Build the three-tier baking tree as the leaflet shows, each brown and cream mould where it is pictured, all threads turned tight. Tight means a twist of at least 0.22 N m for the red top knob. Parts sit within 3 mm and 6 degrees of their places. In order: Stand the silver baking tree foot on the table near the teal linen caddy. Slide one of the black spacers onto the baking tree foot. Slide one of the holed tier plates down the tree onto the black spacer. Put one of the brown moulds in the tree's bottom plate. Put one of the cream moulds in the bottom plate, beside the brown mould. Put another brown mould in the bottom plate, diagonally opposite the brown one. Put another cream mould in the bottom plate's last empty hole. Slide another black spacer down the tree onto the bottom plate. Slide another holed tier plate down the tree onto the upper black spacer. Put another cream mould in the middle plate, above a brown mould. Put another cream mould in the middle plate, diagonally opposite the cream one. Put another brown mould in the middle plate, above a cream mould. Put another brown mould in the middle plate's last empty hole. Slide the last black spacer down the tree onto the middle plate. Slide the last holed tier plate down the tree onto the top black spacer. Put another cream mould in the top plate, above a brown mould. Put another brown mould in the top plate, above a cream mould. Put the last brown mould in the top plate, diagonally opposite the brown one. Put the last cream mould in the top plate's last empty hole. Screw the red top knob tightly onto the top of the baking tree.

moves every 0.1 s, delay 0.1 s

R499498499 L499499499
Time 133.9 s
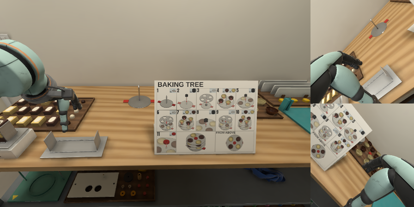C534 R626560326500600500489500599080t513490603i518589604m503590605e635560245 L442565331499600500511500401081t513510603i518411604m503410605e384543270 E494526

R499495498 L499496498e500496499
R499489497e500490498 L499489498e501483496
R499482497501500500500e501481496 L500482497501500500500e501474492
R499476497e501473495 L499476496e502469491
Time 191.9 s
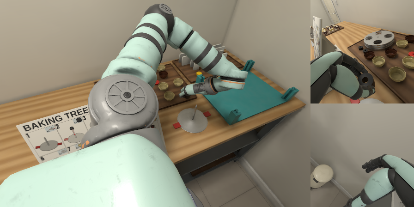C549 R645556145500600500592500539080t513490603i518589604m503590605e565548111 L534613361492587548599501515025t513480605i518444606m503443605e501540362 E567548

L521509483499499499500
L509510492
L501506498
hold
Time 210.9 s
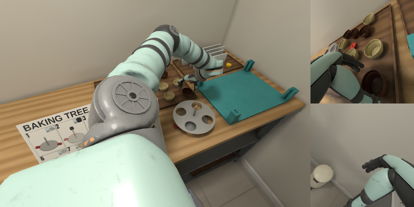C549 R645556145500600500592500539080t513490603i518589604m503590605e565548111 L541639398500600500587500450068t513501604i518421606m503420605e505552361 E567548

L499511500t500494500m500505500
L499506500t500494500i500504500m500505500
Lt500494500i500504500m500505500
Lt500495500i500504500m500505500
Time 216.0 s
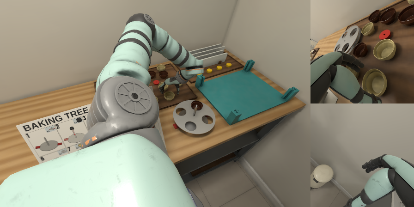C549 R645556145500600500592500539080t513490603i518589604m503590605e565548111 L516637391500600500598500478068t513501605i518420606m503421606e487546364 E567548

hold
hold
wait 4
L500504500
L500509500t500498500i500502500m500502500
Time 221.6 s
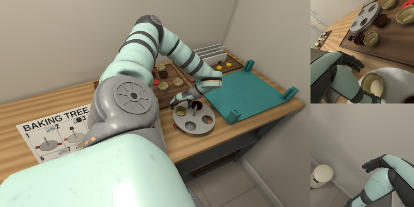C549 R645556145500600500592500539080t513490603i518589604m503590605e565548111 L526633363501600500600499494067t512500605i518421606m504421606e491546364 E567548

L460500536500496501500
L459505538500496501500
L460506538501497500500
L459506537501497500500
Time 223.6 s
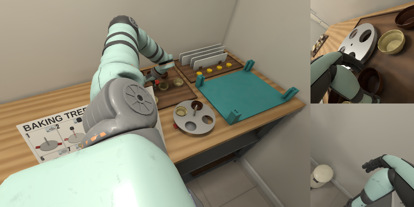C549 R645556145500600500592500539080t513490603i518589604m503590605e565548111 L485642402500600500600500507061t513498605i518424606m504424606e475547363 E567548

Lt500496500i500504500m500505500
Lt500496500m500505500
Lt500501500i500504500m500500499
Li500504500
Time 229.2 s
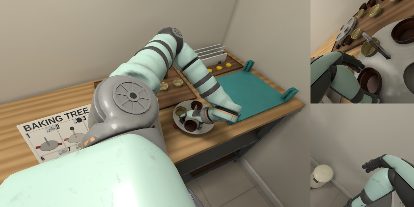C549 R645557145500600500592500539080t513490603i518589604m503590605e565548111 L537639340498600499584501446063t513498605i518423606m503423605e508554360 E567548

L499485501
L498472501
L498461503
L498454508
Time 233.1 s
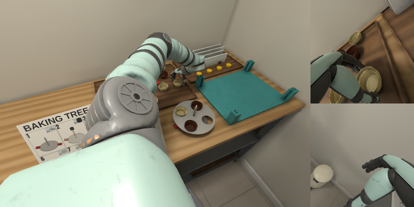C549 R645557145500600500592500539080t513490603i518589604m503590605e565548111 L531643419500600500571500429055t513495605i518426606m504428606e500558362 E567548

Li500503500m500499500
Li500503500
Li500503500
L499498500i500504500
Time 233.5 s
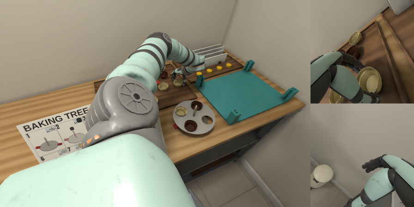C549 R645557145500600500592500539080t513490603i518589604m503590605e565548111 L531643419500600500571500429055t512496605i518429606m503428605e500558362 E567548

L499492499t500496500i500500499m500501500
L499485497t501492500i500502500m500503500
L502476489500501500500
L507470479500502500500t500493500i500505500m500503499
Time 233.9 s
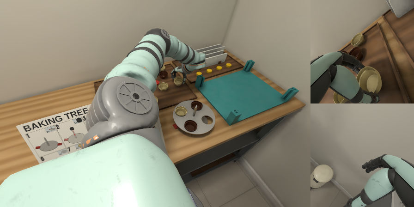C549 R645557145500600500592500539080t513490603i518589604m503590605e565548111 L531639418500600500570500429053t513494605i518429605m503428606e499555362 E567548

L512472467500503500500i499506500
L515477457499504500500
L517481453499505500500m500503500
L517484451499505500500
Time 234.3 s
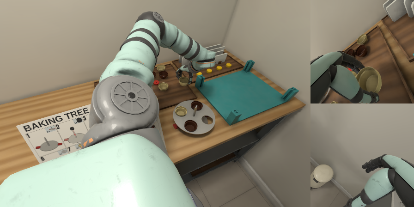C549 R645557145500600500592500539080t513490603i518589604m503590605e565548111 L537628403500600501566500425052t513494605i517429606m503429605e494544363 E567548

L517485451499505500500
L517485452499504501500
L517484452499504501500
L517484451499505500500
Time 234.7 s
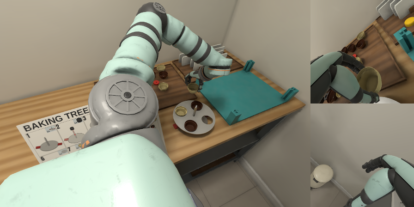C549 R645557145500600500592500539080t513490603i518589604m503590605e565548111 L545622382500600501561501420052t513494605i517430606m503429605e496539363 E567548

L517486451499505500500
L517490451499505500500
L517502452499505501500
L515515456499505501500
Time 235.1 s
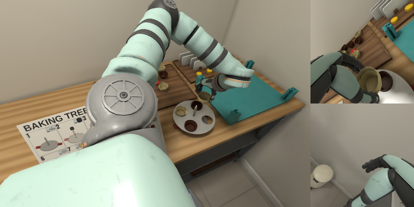C549 R645557145500600500592500539080t513490603i518589604m503590605e565548111 L553617361500600501554500416052t513494605i517430606m503429605e503536361 E567548

L510527469499503500500
L506533483
L502527493500501500500
L499517498
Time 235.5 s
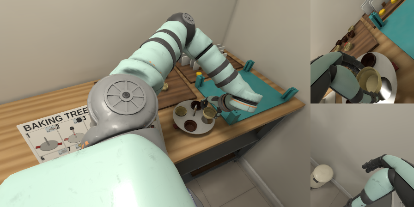C549 R645557145500600500592500539080t513490603i518589604m503590605e565548111 L557629349499600500551501414052t513494605i517430606m503429605e515544358 E567548

L498508500
L498501500499500499500
hold
hold
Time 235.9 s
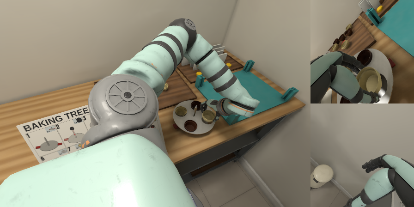C549 R645557145500600500592500539080t513490603i518589604m503590605e565548111 L557633349500600500550500414052t513494605i517430606m503429605e517547357 E567548

L500506501500500499500
L500512502
L499513502500500499500
L498511501t499495500i500503500m500502500
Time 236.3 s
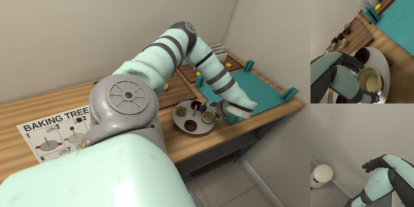C549 R645557145500600500592500539080t513490603i518589604m503590605e565548111 L558636349500600500550500414052t513494605i517430606m503429605e517549357 E567548

L498506500t500498500i500501500m500501500
L499501500t500501500i500499500m500499500
Lt500501500i500499500
Lt500502500i500498500m500498500
Lt500502500i500497500m500497500
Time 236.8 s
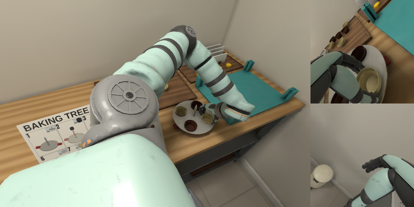C549 R645557145500600500592500539080t513490603i518589604m503590605e565548111 L558639349501600500550499414055t512496605i518428606m503428605e517551357 E567548

Lt500504500i500496500m500496500
Lt500502500i500496500m500496500
hold
hold
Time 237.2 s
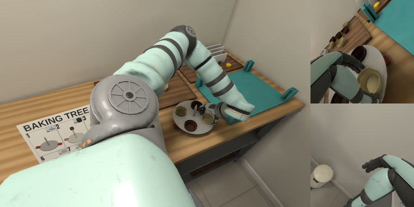C549 R645557145500600500592500539080t513490603i518589604m503590605e565548111 L558639349501600500550499414062t512499605i518424606m503425605e517551357 E567548

hold
hold
hold
L498499501
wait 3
L499492500
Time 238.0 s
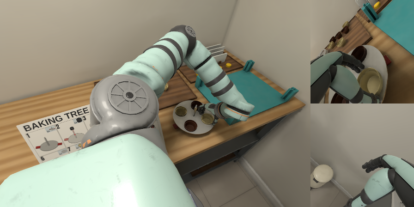C549 R645557145500600500592500539080t513490603i518589604m503590605e565548111 L558639349501600500550499414063t512499605i518423606m503423605e517551357 E567548

L498483501
L496470502500499500500
L494459504501496499500t501498500i500501500m500503500e487478505
L487455508501491498500t501492500i500507500m500508500e480475507
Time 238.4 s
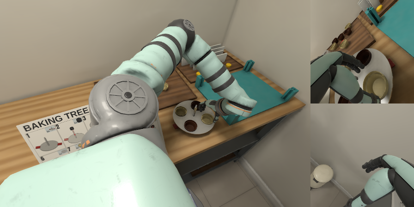C549 R645557145500600500592500539080t513490603i518589604m503590605e565548111 L557632350501600500551499414063t512499605i518423606m503423605e515546358 E567548

L480457512501487498500t500499500i500499500m501500500e475473506
L476466514502484498500t500495500i500502500m500501500e475480505
L475478516503482498500t500499500m500503500
L474487517503481498500t500496500i500507500m500505500
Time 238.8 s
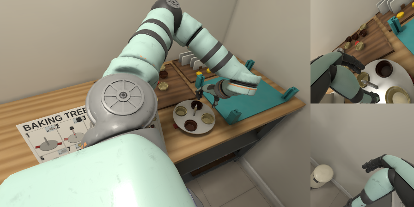C549 R645556145500600500592500539080t513490603i518589604m503590605e565548111 L550614354505600503565499424056t513495605i518425606m504426605e504535361 E567548

L474493516503481498500t500496500i500503500m500505500
L474497516503482498500t500496500i500503500m500504500
L474499516503482499500t500500499i500500499m500501500
L474499516504482499500t500496500i500503500m500502500
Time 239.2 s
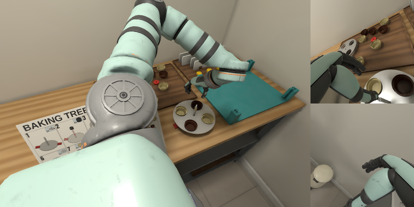C549 R645556145500600500592500539080t513490603i518589604m503590605e565547111 L539610361507599509584499446047t513490605i518430606m503432606e494533362 E567548

L474499515504481499500t500499500i500501500m500501500
L474499515504481499500t500498500i500502500
L475499516504482499500
L475500515504482499500
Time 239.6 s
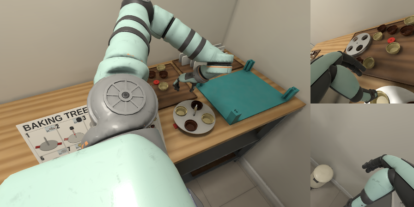C549 R645556145500600500592500539080t513490603i518589604m503590605e565547111 L528610368505598517596500472043t513488604i518432605m503434606e485533362 E567548

L475500514504482499500i500501500
L474501513504482500500
L474502512504482500500
L474503510504482501500
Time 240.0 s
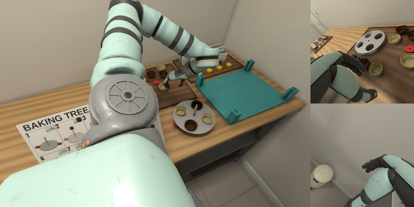C549 R645556145500600500592500539080t513490603i518589604m503590605e565547111 L517611375501597523600499499042t513488604i517433605m503434606e478533362 E567548

L474504508504482501500
L473506506504482501500
L473507504504482501500
L473509501503482501500
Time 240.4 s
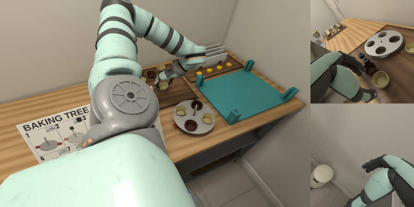C549 R645556145500600500592500539080t513490603i518589604m503590605e565547111 L505613379492596528596500527041t513488604i517433605m503434606e473533361 E567548

L472511499503482502500
L471513498504482502500
L471514496504482502500
L471514494503482502500
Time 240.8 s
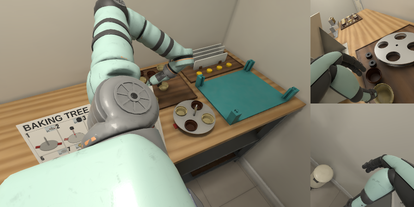C549 R645556145500600500592500539080t513490603i518589604m503590605e565547111 L493619379482594530585500553041t513488604i517433605m503434606e468534361 E567548

L472514494502482502500
L472515495502482503500
L471515495503482503500
L471515494503482503500
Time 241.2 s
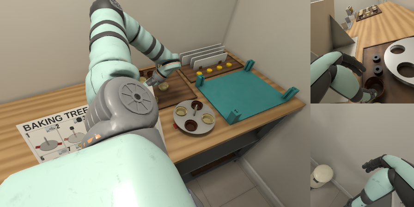C549 R645556145500600500592500539080t513490603i518589604m503590605e565547111 L480626376470591527567500574041t513488604i517433605m503434606e466535360 E567548

L472514495502482503500
L473514495501483503500
L474513495501484503500
L480509497501488502500
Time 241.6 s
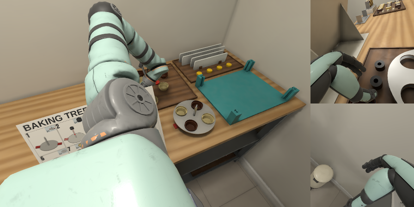C549 R645556145500600500592500539080t513490603i518589604m503590605e565547111 L468633374459589520544500590041t513488604i517434605m503434606e464537360 E567548

L488505498501493501500
L494502498
L498500499500499500500
hold
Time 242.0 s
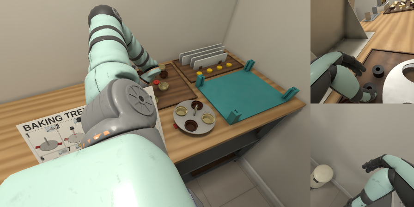C549 R645556145500600500592500539080t513490603i518589604m503590605e565547111 L462636373454588516533500595041t513488604i517434605m503434606e464539360 E567548

hold
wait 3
L500498499
hold
hold
